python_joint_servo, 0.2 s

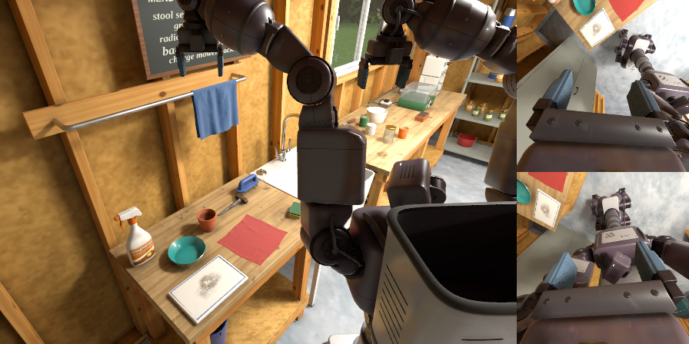R joints 161 39 -99 73 -20 107 -111, 312 59 1658, 0 0 -100, 0 -100 0, 94. L joints 161 35 117 58 18 112 120, 353 534 1685, 0 1 -100, 0 -100 -1, 88. Torso joints 320. Camera -464 423 1878, 84 -4 -53, -5 -100 0
right.servo_j([2.814, 0.681, -1.725, 1.266, -0.348, 1.868, -1.940])
right.gripper.move(0.094)
left.servo_j([2.815, 0.612, 2.048, 1.008, 0.313, 1.961, 2.089])
left.gripper.move(0.088)
torso.move(0.320)

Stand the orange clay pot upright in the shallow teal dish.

right.servo_j([2.812, 0.680, -1.726, 1.266, -0.348, 1.867, -1.941])
left.servo_j([2.763, 0.562, 2.045, 1.157, 0.368, 1.828, 2.033])
left.gripper.move(0.084)
